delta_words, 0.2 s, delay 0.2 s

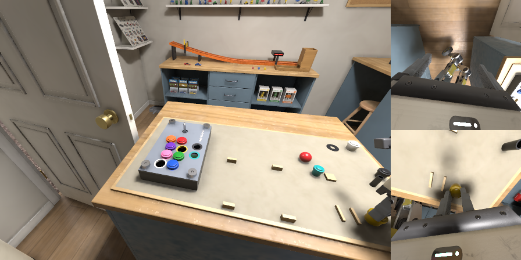R 420 367 189, 0 100 0, 95 0 32, 23. L -409 223 -10, 0 100 0, 42 0 91, 110. Base. Camera 418, 0 59 81, 100 0 0

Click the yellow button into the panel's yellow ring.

R left 26 up 64 away 16 ccw 1 close 6 L right 0 B500500500
